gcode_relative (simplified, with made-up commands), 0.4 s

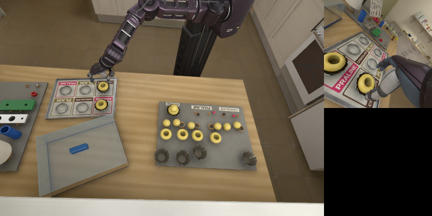R 43 -765 88, 0 0 -100, -49 -87 0, 68, tips 12 -1 104, 20 79 105, 5 79 105, -8 35 54, -18 33 50. Base. Camera 628 -788 770, -39 29 -87, 48 87 7

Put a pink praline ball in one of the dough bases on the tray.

G91 G1 X7.3 Y5.1 Z10.0 A0.2 B-0.1 C1.5 S53.4
M100 (thumb) -0.3 12.0 0.1
M100 (index) 0.1 -10.5 0.2
M100 (middle) 0.0 -11.4 0.0
M100 (ring) 0.0 -1.0 1.1
